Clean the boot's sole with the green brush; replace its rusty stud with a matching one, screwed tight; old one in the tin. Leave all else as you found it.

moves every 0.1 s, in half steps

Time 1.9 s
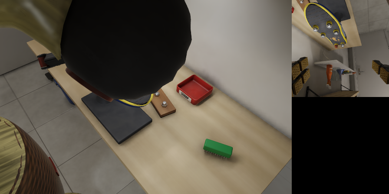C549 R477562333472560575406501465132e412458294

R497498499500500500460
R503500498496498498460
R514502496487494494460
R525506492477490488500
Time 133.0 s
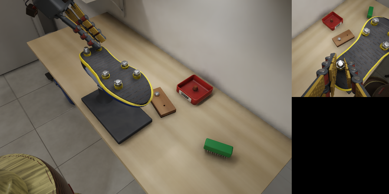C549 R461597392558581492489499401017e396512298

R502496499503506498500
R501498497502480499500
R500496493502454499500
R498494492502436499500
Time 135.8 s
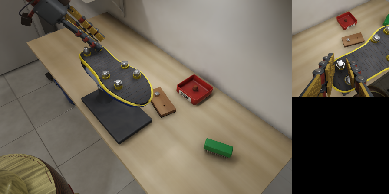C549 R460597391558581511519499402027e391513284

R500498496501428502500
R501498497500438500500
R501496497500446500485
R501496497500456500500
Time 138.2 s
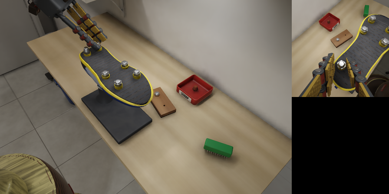C549 R461597392558581492487500401027e396512299

R499496491500454500500
R498496492500438500500
R499496494500426500500
R500496496501422502500
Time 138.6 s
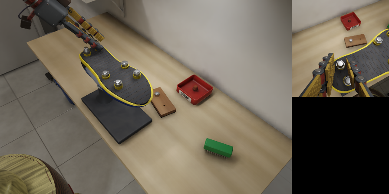C549 R461597391555581519534500406027e391513284

R500496496501428502500
R501496497500438500500
R501498497500446500485
R502498496500458500500
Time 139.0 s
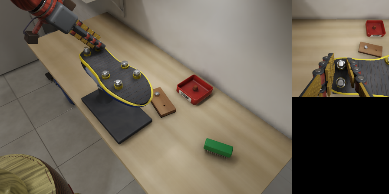C549 R461597391542581540568500427027e383514274

R502494496500472500500
R501496497499494498500
R499496498499516498500
R496498498500536500500
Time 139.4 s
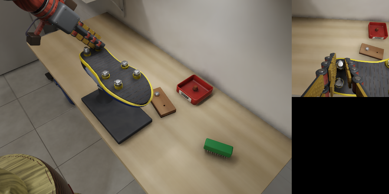C549 R461597391542581540570500429018e382514274

R497496499500548500500
R497496499502558499500
R498496501503570501500
R498496501503578501500
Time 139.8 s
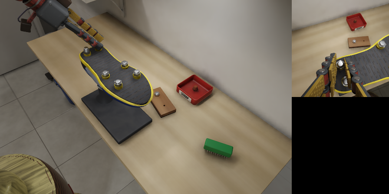C549 R461597391556581517530499405017e390513281

R501496502503576501500
R501498502502570499510
R503498501502552499500
R502498499503532498500
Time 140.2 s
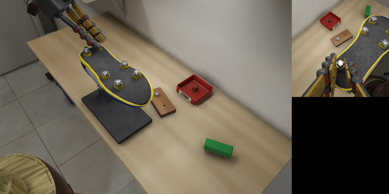C549 R460597392557581490486499401018e396512299

R502498499503504498500
R500498496502478499500
R499496491500452500500
R499494491500434500500
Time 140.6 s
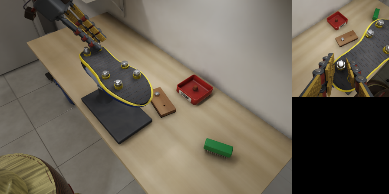C549 R461597392558581503507499400027e394512293

R499496494502424499500
R500496496501422502500
R500498496501430502500
R501496497500440500500
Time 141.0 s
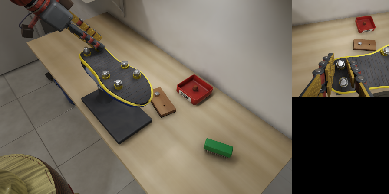C549 R461597391548581533557500418027e387514276

R501498497500448500485
R502496496500458500500
R502496496502472499500
R501496497500496500500
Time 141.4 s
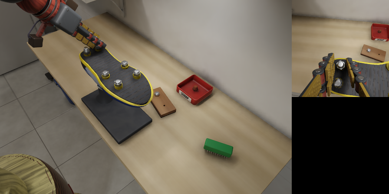C549 R461597391538581545576500435026e381514274

R498496497500520500500
R496498498500538500500
R497496499500548500500
R497496499500558500500
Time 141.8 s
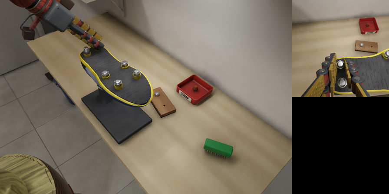C549 R461597391549581531554499416017e385514275

R498496501502568499500
R498496501503574501500
R501496502503574501500
R501498502502570499510
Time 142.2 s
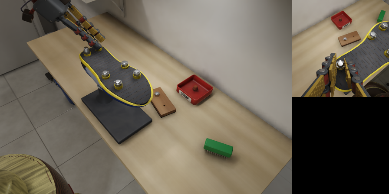C549 R460597392558581501503499400017e393512290

R503498501502554499500
R502498499503530498500
R502498499504502500500
R501498497503478501500
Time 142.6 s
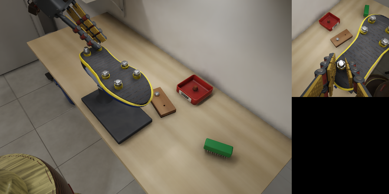C549 R461597392558581492487500401025e396512299

R500496493500454500500
R498494492502434499500
R498496492502424499500
R500496493500422500500
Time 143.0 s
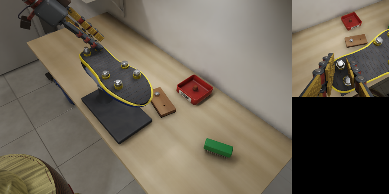C549 R461597391555581520535500406027e391513283

R501498497500430500500
R501498497500440500500
R501498497500446500485
R502494496500458500500
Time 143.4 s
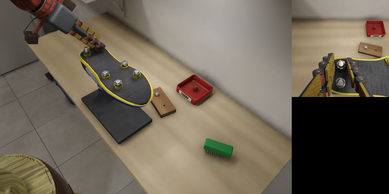C549 R461597391541581541571500430027e383514274

R502494496500472500500
R501496497500496500500
R498498497500520500500
R496498498500538500500
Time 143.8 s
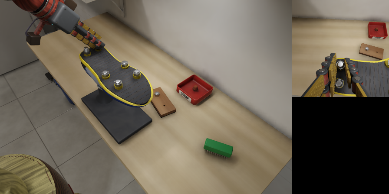C549 R461597391542581540569500428017e382514274

R496498498500548500500
R497496499501558502500
R497496499503568501500
R498496501502576499500
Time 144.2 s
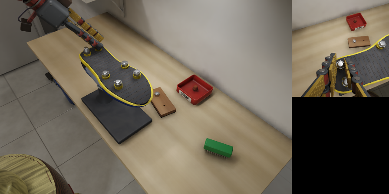C549 R461597391556581517530499405017e390513280

R498498501502576499500
R501498502502570499510
R501498502502552499500
R502498499503534498500
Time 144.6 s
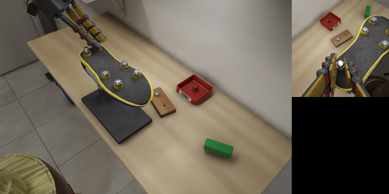C549 R460597392558581490485498401017e396512299

R502498499504516500500
hold
hold
hold
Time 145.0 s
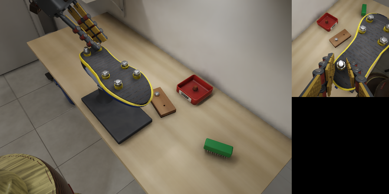C549 R461597392557581489481500402027e396512301

hold
hold
R498498497499488498500
R500496496499474498500
R498496492500454500500
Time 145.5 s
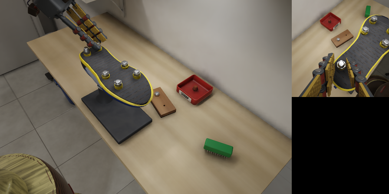C549 R461597392559581494490499400027e395512297

R498494492501438502500
R498496492500426500500
R501496495500422500500
R501498495500428500500
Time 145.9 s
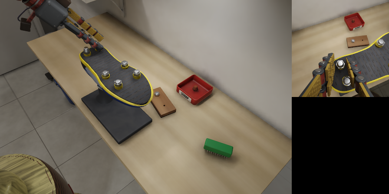C549 R461597391554581523540499409027e389513280

R501498497501438502500
R501498497500446500485
R502496496502458499500
R502494496502472499500
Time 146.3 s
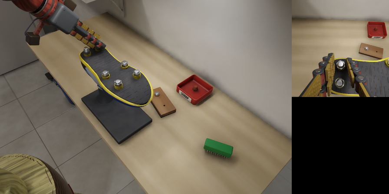C549 R461597391540581543573500431027e382514274

R501496497500494500500
R498498497498516501500
R496498498500536500500
R497496499500548500500
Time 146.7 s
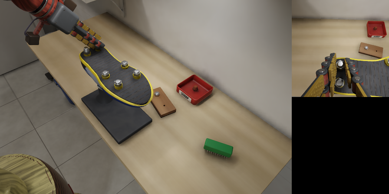C549 R461597391543581539567500425018e383514274

R497496499500558500500
R498496501502568499500
R498496501502574499500
R501496502503574501500
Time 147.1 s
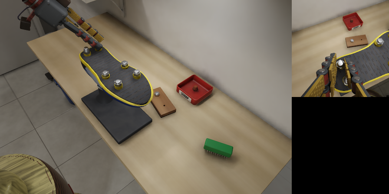C549 R460597391557581513524499403017e392512285

R503496501503570501510
R503496501503554498500
R503496501503534498500
R503496498503506498500
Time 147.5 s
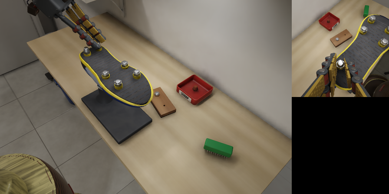C549 R460597392558581490484499401017e396512300

R502496496502480499500
R500498493502454499500
R499496494502436499500
R498496492500426500500
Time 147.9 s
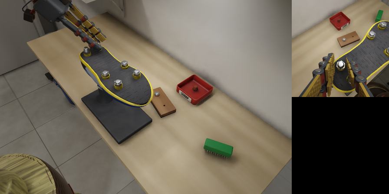C549 R461597392559581507512500401027e393512289

R499496494501422502500
R500498496501428502500
R501496497500438500500
R501496497500446500485
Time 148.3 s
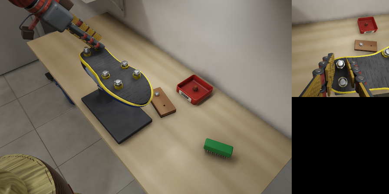C549 R461597391547581535560500420027e385514275

R502496496500456500500
R502496496500470500500
R501496497500494500500
R499498498500518500500
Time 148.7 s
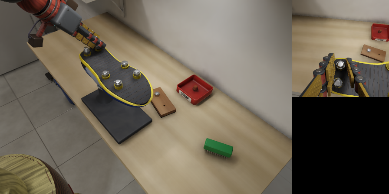C549 R461597391538581544575500434023e381514274

R496498498500536500500
R497498499500548500500
R497496499500558500500
R497496499502568499500
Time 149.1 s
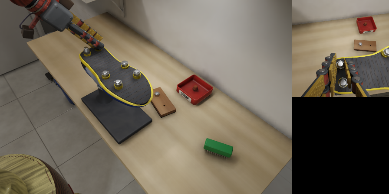C549 R461597391549581531555499416017e387513277

R498496501502574499500
R500496500503574501500
R501498502503572501510
R503498501502556499500
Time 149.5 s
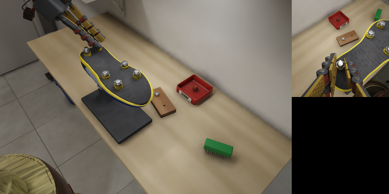C549 R460597392558581498498499400017e395512295

R502498499503534498500
R501498497503504498500
R501498497502480499500
R501496495502456499500
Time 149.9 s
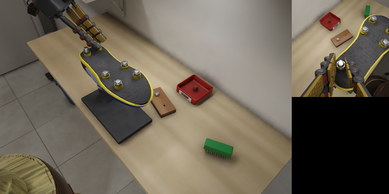C549 R460597392558581493490499401024e396512298

R500496493502436499500
R498496492500426500500
R499496494500422500500
R501496497501428502500
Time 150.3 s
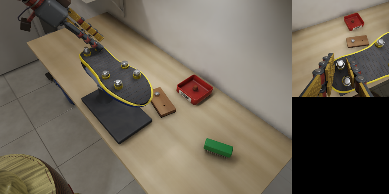C549 R461597391554581523540499408027e389513280

R501496497501438502500
R501496497500446500485
R501496495502456499500
R501496495502470499500
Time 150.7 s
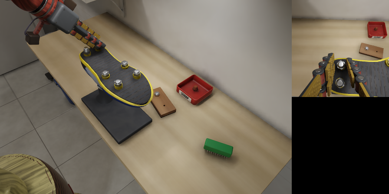C549 R461597391540581543573500431027e382514274

R501496497499494498500
R499498498497518499500
R497498499500536500500
R497498499500548500500
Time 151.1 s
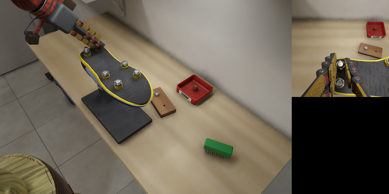C549 R461597391544581539567499425017e383514274

R497498499501558502500
R497498499503570501500
R497496499503576501500
R498498501503576501500
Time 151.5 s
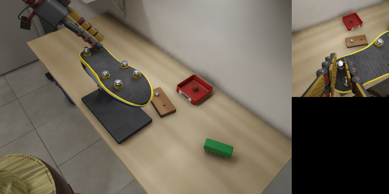C549 R461597391556581517530499405017e392512285

R501498502502570499510
R500498500502554499500
R502498499504534500500
R502498499504516500500
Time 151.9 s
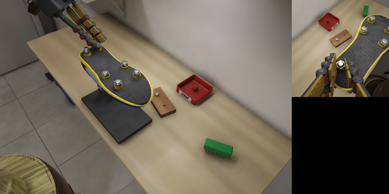C549 R460597392558581489483499401021e396512300

hold
hold
hold
hold
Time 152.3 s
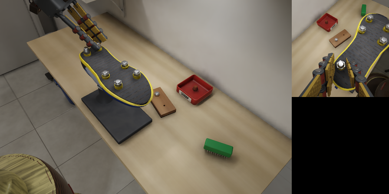C549 R461597392558581489481500402027e396512301

R498498497500488500500
R500498496500474500500
R498496492500454500500
R498494492500436500500
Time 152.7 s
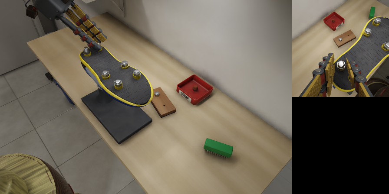C549 R461597392559581499500500400027e394512294

R498494492500426500500
R500496493500422500500
R501498497500428500500
R501498497501438502500
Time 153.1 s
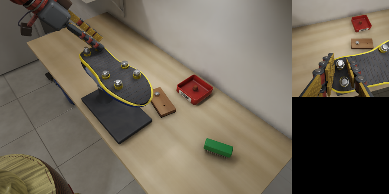C549 R461597391550581530552499414027e387514276

R501498497501446502485
R502496496502456499500
R502496496501470497500
R501496497500494500500
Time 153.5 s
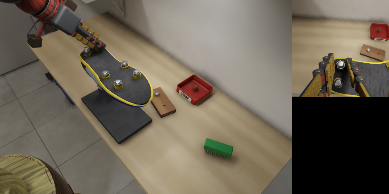C549 R461597391538581545576500435026e381514274

R498496497498518501500
R497496499500538500500
R497496499500548500500
R497496499500556500500
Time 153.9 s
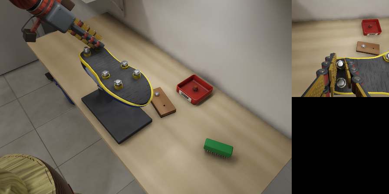C549 R461597391547581534559499419017e385514275

R498496501503566501500
R498496501503574501500
R500496500502576499500
R501498502502572499510
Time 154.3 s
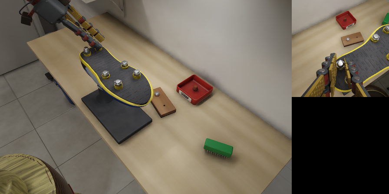C549 R460597391558581505511499401017e393512290

R503498501503554498500
R502498499503534498500
R501498497502506499500
R501498497502480499500
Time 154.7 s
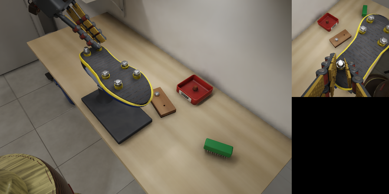C549 R460597392558581490485499401021e396512300

R500496493503454501500
R499494491503436501500
R499494494500426500500
R500498496500422500500
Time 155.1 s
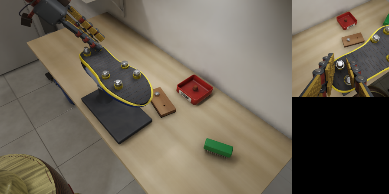C549 R461597391557581515526499404027e391513284

R501498497500428500500
R500496496500438500500
R501496497500446500485
R502496496502456499500
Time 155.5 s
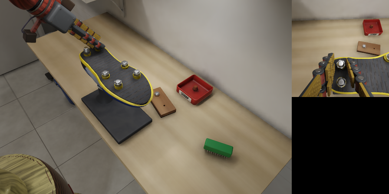C549 R461597391543581539568500426027e383514274

R502496496502470499500
R501496497500494500500
R498498497498518501500
R496498498500538500500
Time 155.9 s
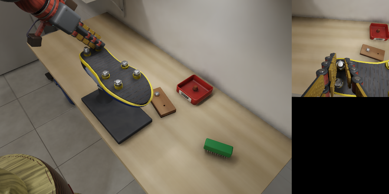C549 R461597391541581542572500431017e382514274

R496498498500548500500
R497498499501556502500
R497498499501568502500
R497498499503574501500
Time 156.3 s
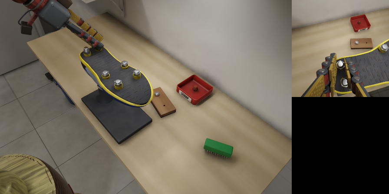C549 R461597391554581521538499407017e390513280

R498498501503576501500
R500498500503572501510
R500498500502556499500
R502498499503534498500
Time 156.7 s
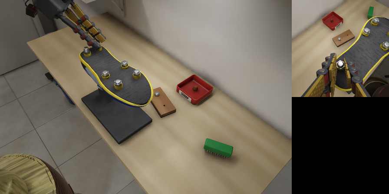C549 R460597392558581492489498401017e396512298

R501498497503506498500
R501498497502482499500
R500498496503456501500
R501496495503436501500
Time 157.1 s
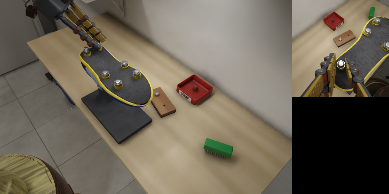C549 R460597392559581496494499400021e394512294

R499494491502426499500
R499496494500422500500
R500498496500428500500
R502496496500438500500
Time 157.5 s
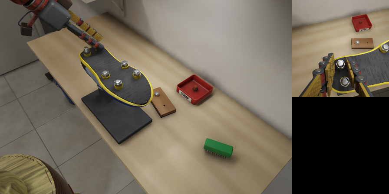C549 R461597391550581530551500414027e387514277

R501496497500446500473
R501496497500456500500
R501496495502468499500
R502496496502484499500
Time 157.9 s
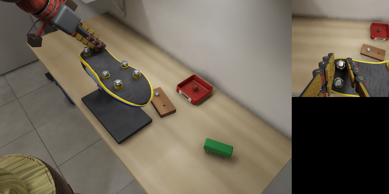C549 R461597391538581544575500434027e381514274

hold
hold
hold
R498498497499506498500
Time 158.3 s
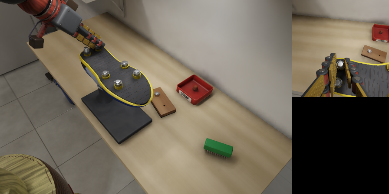C549 R461597391537581546577501437017e380514274

R498498497499514498500
R498498497500526500500
R499498498501534502500
R499498498501530502500
